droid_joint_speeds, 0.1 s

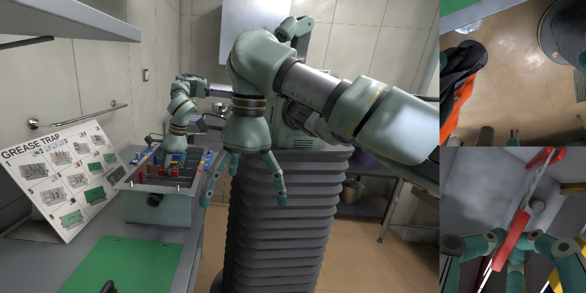R joints 95 7 -101 103 -127 97 -10, 458 41 136, 18 -2 -98, -21 -98 -2, 5, tips 0 -16 145, 7 6 144, -3 6 145. L joints 121 87 -94 132 -124 139 -96, 284 410 276, 0 0 -100, 0 -100 0, 142, tips 0 82 147, 71 -41 147, -71 -41 147. Torso joints 432. Base. Camera 382 790 492, -13 -94 -32, -99 11 7

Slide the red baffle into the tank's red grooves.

[0.00, 0.00, 0.00, 0.00, 0.00, 0.00, 0.00, 0.77, 0.000, -0.030, 0.034, 0.034, 0.022, 0.050, -0.032, 0.018, 0.054, 0.00, 0.00, 0.00, 0.00, 0.00, 0.00, 0.00, 0.00, 0.000, 0.000, 0.000, 0.000, 0.000, 0.000, 0.000, 0.000, 0.000, 0.000, 0.000, 0.000, 0.00]
